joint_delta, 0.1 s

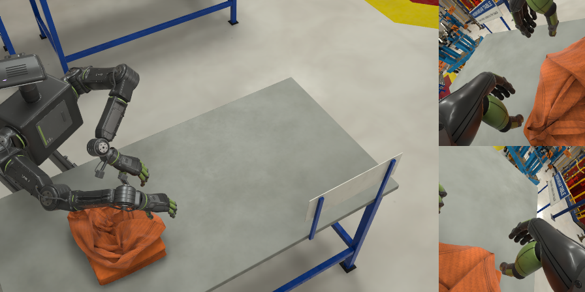R joints 83 11 -44 42 71 -81 -33, 669 -90 190, 1 1 -100, 56 83 1, 53, tips 14 13 124, 21 80 125, 4 81 125, -13 81 122, -28 83 110. L joints 119 2 -113 93 -95 84 -64, 494 -19 172, 0 1 -100, -88 -48 0, 47, tips 15 -16 124, 21 -78 126, 4 -78 125, -12 -78 121, -28 -80 110. Torso joints 354. Base. Camera 1362 -799 1721, -33 55 -77, 86 51 -1

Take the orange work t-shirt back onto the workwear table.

R500495489503485501516502t501499500i500501500m500501500r500501500l500501500 L501503501508497497497500t500500500i500500500m500500500r500501500l500501500 B500500500
